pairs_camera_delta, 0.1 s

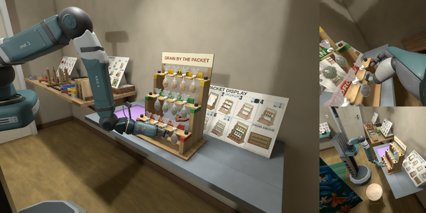R 15 104 698, 67 14 73, 68 26 -68, 19, tips 15 23 125, 15 71 126, 6 43 74. Base. Camera 446, 4 -94 -33

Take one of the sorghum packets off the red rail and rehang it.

position x=+23 y=+7 z=-11 rotation rx=-2.2 ry=-0.1 rz=+1.4 grip=+1 thumb thumb_x=+0 thumb_y=+0 thumb_z=+0 index index_x=+0 index_y=-1 index_z=+0 middle middle_x=+0 middle_y=+0 middle_z=+0 | base forward=+0 left=+0 turn_left=+0.0
